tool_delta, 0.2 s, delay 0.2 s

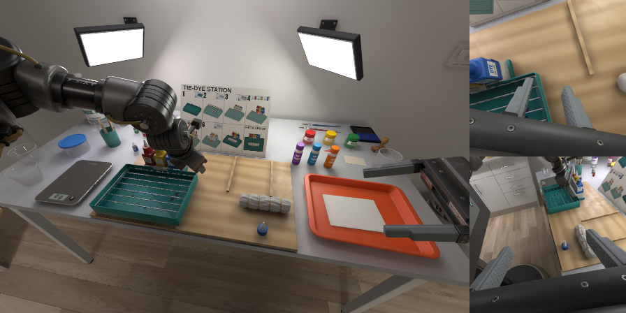R 251 259 194, -88 42 23, 24 -3 97, 110. L -127 419 445, 11 89 45, 78 20 -59, 44. Camera 560, 0 65 76, 100 0 0

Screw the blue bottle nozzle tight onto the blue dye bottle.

R500500500 L502603501490496434500
